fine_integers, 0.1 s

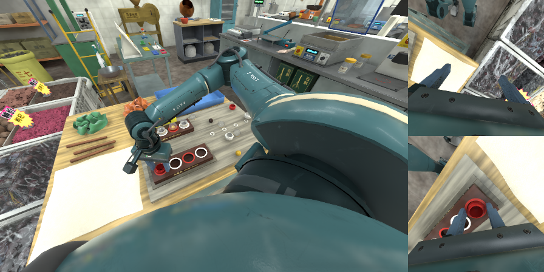R 377 -137 60, -1 0 -100, 80 59 -1, 46. L 337 246 245, 0 0 -100, 0 100 0, 110. Base. Head -47 47. Camera 83 -58 505, 46 -50 -73, -73 -68 0
37741,-13680,5973,-14135,-28018,99,4602,33655,24560,24522,-10,31410,0,11000,0,0,0,-8217,8208

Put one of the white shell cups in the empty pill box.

37743,-13682,6173,-14124,-28002,87,5202,33660,24557,24519,-9,31412,2,11000,-31,-6,-1,-8213,8206
